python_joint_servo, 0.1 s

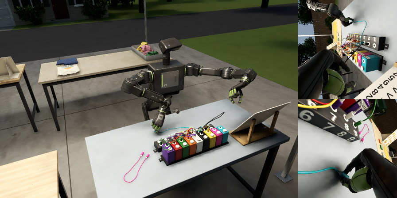R joints 108 38 -127 118 62 -91 108, 439 -257 20, -18 -29 -94, 84 -54 0, 1, tips 15 34 124, 16 56 126, 7 45 62, -10 43 56, -22 41 51. L joints 88 49 -63 65 123 -78 -112, 608 259 240, 65 -29 -70, 41 91 0, 13, tips 15 -27 124, 16 -66 126, 7 -44 74, -10 -40 66, -21 -39 59. Torso joints 363. Base. Camera 1524 -659 935, -83 27 -49, 33 94 -4
right.servo_j([1.889, 0.658, -2.214, 2.058, 1.080, -1.595, 1.891])
right.gripper.move(0.001)
right.move_thumb(0.015, 0.034, 0.124)
right.move_index(0.016, 0.056, 0.126)
right.move_middle(0.007, 0.045, 0.062)
right.move_ring(-0.010, 0.043, 0.056)
right.move_little(-0.022, 0.041, 0.051)
left.servo_j([1.540, 0.863, -1.108, 1.137, 2.152, -1.364, -1.962])
left.gripper.move(0.013)
left.move_thumb(0.015, -0.027, 0.124)
left.move_index(0.016, -0.066, 0.126)
left.move_middle(0.007, -0.044, 0.074)
left.move_ring(-0.010, -0.040, 0.066)
left.move_little(-0.021, -0.039, 0.059)
torso.move(0.363)
base.move(0.000, 0.000, 0.000)

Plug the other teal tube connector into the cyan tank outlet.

right.servo_j([1.883, 0.731, -2.210, 2.121, 0.965, -1.536, 1.774])
right.gripper.move(0.000)
right.move_thumb(0.017, 0.050, 0.119)
right.move_index(0.019, 0.041, 0.120)
right.move_little(-0.021, 0.041, 0.052)
left.servo_j([1.539, 0.864, -1.108, 1.138, 2.152, -1.363, -1.962])
left.move_thumb(0.015, -0.028, 0.124)
left.move_index(0.015, -0.067, 0.125)
left.move_little(-0.021, -0.039, 0.060)
